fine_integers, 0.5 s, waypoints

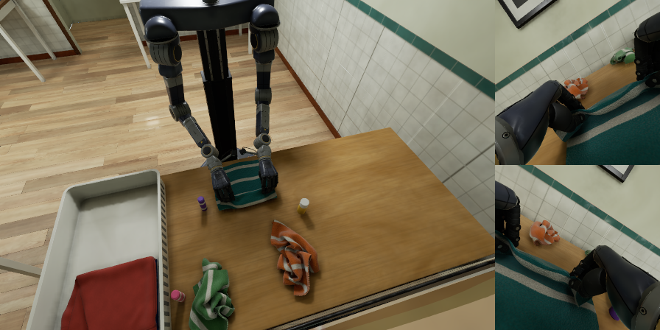R 571 -75 845, 56 18 -81, 82 0 57, 0, tips 17 33 125, 22 48 125, 2 47 125, -13 47 122, -28 49 109. L 571 79 844, 57 -17 -81, -82 0 -58, 1, tips 15 -35 124, 21 -51 126, 4 -51 126, -13 -47 122, -28 -49 109. Base. Camera 1046 -119 1733, -58 15 -80, 26 97 -1
57104,-7545,84498,18753,19797,7785,0,1686,3281,12464,2202,4819,12499,232,4681,12500,-1281,4709,12181,-2791,4939,10947,57117,7899,84365,-18711,19754,-7738,80,1479,-3504,12410,2120,-5095,12585,364,-5073,12621,-1295,-4705,12225,-2802,-4899,10868,0,0,0

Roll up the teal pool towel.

55895,-7656,83545,17985,19212,8437,0,1922,6492,11050,1838,3055,11650,462,3918,12053,-1278,4776,12176,-2785,4937,10948,55897,7969,83462,-17938,19125,-8497,0,1862,-6638,10997,1886,-3141,11676,518,-4068,12054,-1276,-4727,12191,-2793,-4946,10916,54,-1,-1
